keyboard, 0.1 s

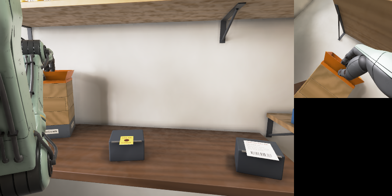R -433 45 801, -20 71 68, -26 -71 66, 6, tips 20 43 149, 27 69 151, 5 67 150, -17 65 146. Base. Camera 332, 0 18 98, 100 0 0

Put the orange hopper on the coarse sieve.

> d2 r12 s7 z14 thumb 0 3 -1 index 0 -4 -1 middle 0 -2 0 ring 0 -1 0
